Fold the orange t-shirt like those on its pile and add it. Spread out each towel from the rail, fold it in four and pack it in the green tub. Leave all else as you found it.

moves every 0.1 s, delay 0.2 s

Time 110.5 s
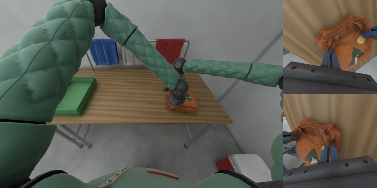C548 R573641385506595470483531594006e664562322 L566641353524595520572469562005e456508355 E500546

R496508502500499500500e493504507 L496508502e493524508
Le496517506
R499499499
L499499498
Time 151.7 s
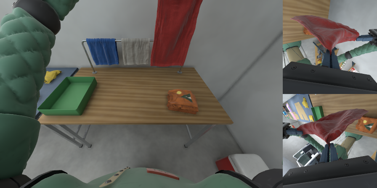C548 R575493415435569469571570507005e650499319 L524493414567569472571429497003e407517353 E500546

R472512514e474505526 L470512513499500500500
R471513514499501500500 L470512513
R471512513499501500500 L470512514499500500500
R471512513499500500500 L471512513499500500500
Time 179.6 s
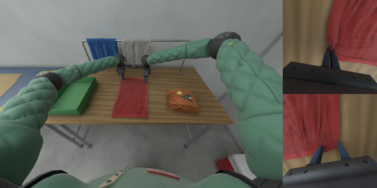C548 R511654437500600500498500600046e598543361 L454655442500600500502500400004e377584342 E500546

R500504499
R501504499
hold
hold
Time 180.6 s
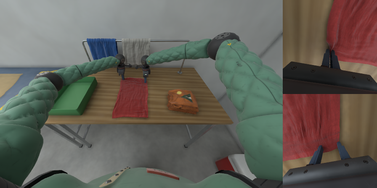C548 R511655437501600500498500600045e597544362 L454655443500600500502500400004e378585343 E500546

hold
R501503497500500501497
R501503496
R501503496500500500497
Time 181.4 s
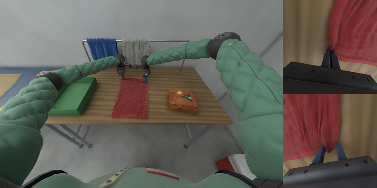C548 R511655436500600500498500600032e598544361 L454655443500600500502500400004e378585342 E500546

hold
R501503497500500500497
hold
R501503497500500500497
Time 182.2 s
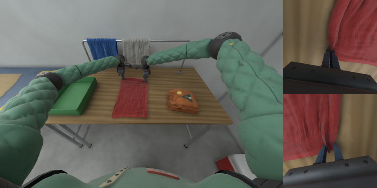C548 R511655436500600500498500600022e598543361 L454655443500600500502500400004e378585342 E500546

hold
R501504498500500500497
hold
hold
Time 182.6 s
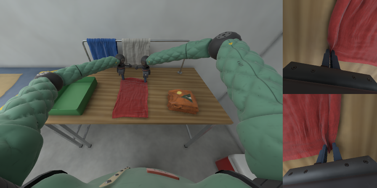C548 R511655436501600500498500600016e598543361 L454655443500600500502500400004e378585342 E500546

R501503498500499500494
hold
R501502499500500500496
hold
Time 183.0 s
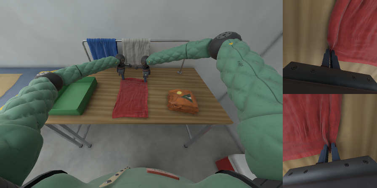C548 R511655435501600500497500600012e598543361 L454655443500600500502500400004e378585342 E500546

R501502499500500500497
hold
hold
hold
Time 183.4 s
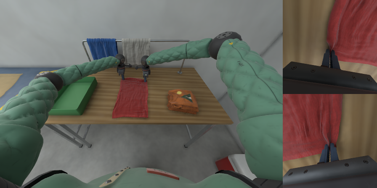C548 R511655436501600500498500600006e598543361 L454655443500600500502500400004e378585342 E500546

R501497496500500500497 L501495495
R502492492 L501489490
R502487487 L501482484
R501483483 L501477479
R501482480 L500477475
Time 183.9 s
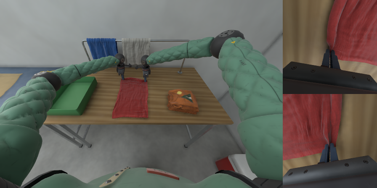C548 R511653433501600500498500600005e599541360 L455652440500600500502500400004e376584341 E500546

R501485477500500500504 L500481473
R501489477 L500486473500500500500
R501494476 L501490473
R501496476 L501493472
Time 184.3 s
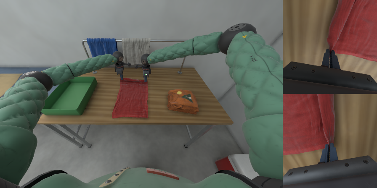C548 R511646425501600501498499600005e604535358 L455644429500600500502500400004e368581337 E500546

R501497475e503500499 L500494471
R501498476e502499499 L500495472
R501498478e501502500 L500497475
R501498483e500505501 L500498481
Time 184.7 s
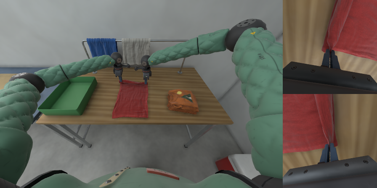C548 R512645414501600501498499600005e608532356 L455641417500600501502501400004e361580332 E500546

R500499489e497505502 L501499487
R501499495e497505502 L501499493
R501499498e496507503
Re496507503
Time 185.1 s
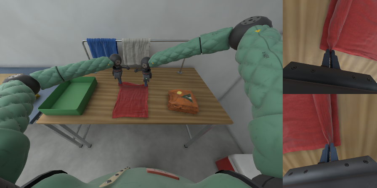C548 R512645408501600500498500600005e610530356 L455641410500600500502500400004e357580329 E500546

hold
hold
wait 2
R501495499e496504503 L501495499e505499504
R501488499e496497503 L501488499e505492504
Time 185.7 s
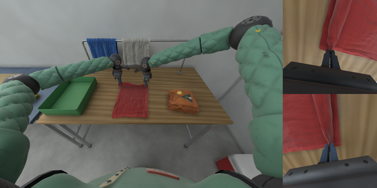C548 R512645408501600500498500600005e610529355 L455641410500600500502500400004e357580329 E500546

R501480499e496490503 L501480499e505486504
R500475498e497487503 L501474499e505482504
R501475498e497486503 L501474499e505482504
R501478499e496487503 L501477499e506483504
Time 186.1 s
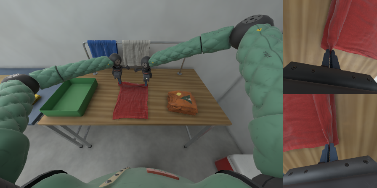C548 R512644408501600500498500600005e611530355 L455640410500600500502500400004e357580328 E500546

R501478499e496488503 L501478499e506483504
R501479499e496488503 L501479499e506483504
R501480499e495487503 L501479499e506483504
R501479499e495487503 L501478499e506483504
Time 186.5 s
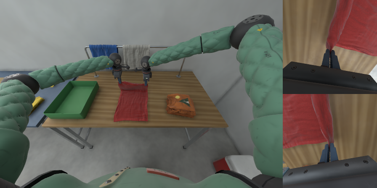C548 R512643408501600500498500600005e611529355 L455639410500600500502500400004e357579329 E500546

R501479499e496488503 L500479499e506484504
R501479499e496488503 L500479499e506484504
R501480499e496489503 L501480499e506484504
R501483499e495491504 L501483499e506486504
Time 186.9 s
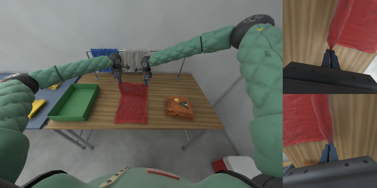C548 R512643408501600500498500600005e611529355 L454639410500600500502500400004e357580328 E500546

R501490499e494496505 L501490499e507491504
Re494501504
hold
hold
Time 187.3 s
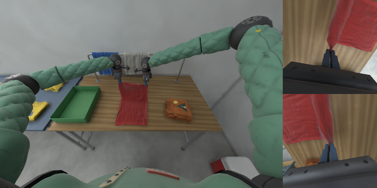C548 R512645408501600500498500600005e611530355 L454641410500600500502500400004e357580328 E500546

hold
L501497498
R501498498
hold
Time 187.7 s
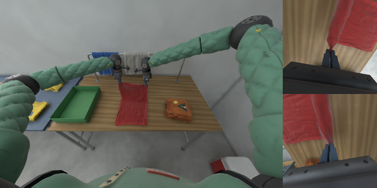C548 R512645408501600500498500600005e610529355 L455641410500600500502500400004e357580328 E500546

hold
R501497492502500501500 L501495491502500500500
R501496484504500501500 L501492483503500500500
R501495476506500500500 L500490474505500500500
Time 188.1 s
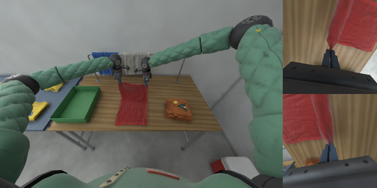C548 R512645408501600500498500600005e610529355 L455641409500600500502500400004e357580328 E500546

R501495471507500500500 L499490468506500501500
R502496470508500501500 L500493465506500501500
R502499471508500501500 L501496467505500500500
R502502471507500500500 L501501467505500500500
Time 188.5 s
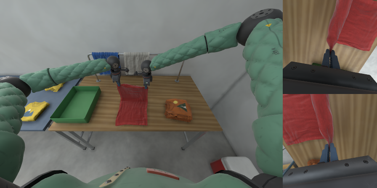C548 R512644397500599510497490599005e614524353 L454637398500600508502509400004e351579323 E500546

R501505470507500500500e509516500 L501505467506499500500
R501509471507500500500e510523502 L501510467506500500500e490505488
R502513471507500500500 L501514466506500500500
R501513473508500500500 L501516468506500500500
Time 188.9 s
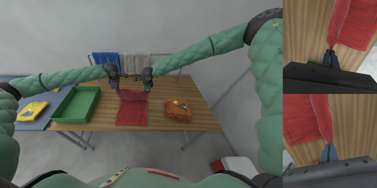C548 R512645385499598521498479598005e618524351 L455639384500599517503517402004e345580316 E500546

R501515474508500500500 L501518470505500500500
R501518475507500500500 L501521471505500500500
R501520477507501500500e493520507 L501523473506500500500
R501521478508501500500e495528507 L501525474506500501500
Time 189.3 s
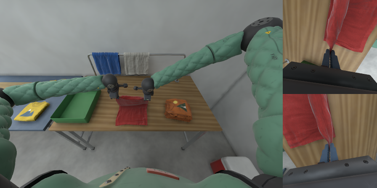C548 R513652374499595532497468595005e619530352 L455647371500597525502525403004e340583310 E500546

R501521478508500500500e504543504 L501525475506500501500
R502521479507500500500e506545502 L501524476506500500500
R502521479507500500500e499536503 L501524476505500500500
R500520480507500500500e492527505 L501524476505500500500e499513491
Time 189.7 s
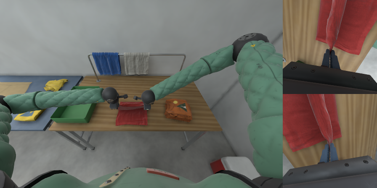C548 R513662364499591542498458591005e619543355 L455659360499594533502533406004e338590304 E500546

R500519481506500500500e490524505 L501522478505500500500e502504497
R500518482506500500500 L500522479505500500500e500513491
R501518483506500500500 L501520481505500500500
R501514486506500500500 L501517483504500500500
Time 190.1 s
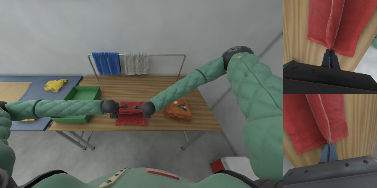C548 R513671356499586550498450586005e617556356 L455670350499591540502540409004e336595300 E500546

R502512488504500500500 L501514486503500500500
R502510490503500500500 L501512488502500501500
R501508492503500500500 L501509491502500501500
R501505494 L501506494502500500500
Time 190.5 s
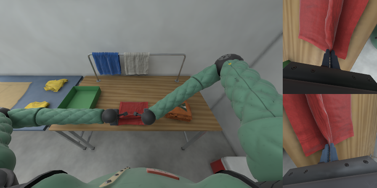C548 R513678351498583556498444583005e614565357 L456677344499589545502545411004e336601295 E500546

R501503496501500500500 L501503496
R501501498501500500500 L500501497501500500500
hold
L501498499
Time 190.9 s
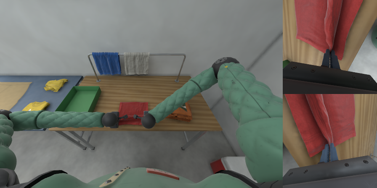C548 R513680349498581558498442581005e613569357 L456680342499588547502547412004e336604294 E500546

hold
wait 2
R501498499500500500528 L501499499500500500526
hold
R501499499
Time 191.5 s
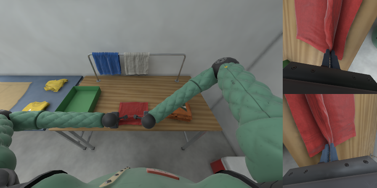C548 R513680349498581558498442581005e613570357 L456680341499588547502547412004e336604294 E500546

hold
hold
hold
hold
